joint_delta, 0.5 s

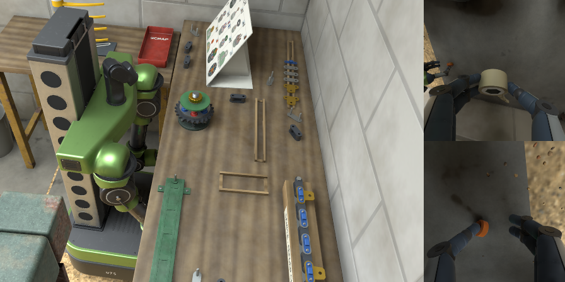R joints -19 17 56 42 -61 97, 522 -4 40, 0 0 -100, -9 -100 0, 49, tips 0 -34 146, 12 33 146, -12 33 147. L joints 11 -17 129 -29 -97 -99, 378 306 246, 21 -15 -97, -8 98 -17, 40, tips 0 28 145, 12 -30 146, -12 -29 146. Torso joints 9. Base. Camera 416 -1056 1894, -2 69 -72, 99 12 8

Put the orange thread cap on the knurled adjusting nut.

R476474560485490546501t500500500i500500500m500500500 L500500501500500500485t500477493i500516496m500524492 B500500500
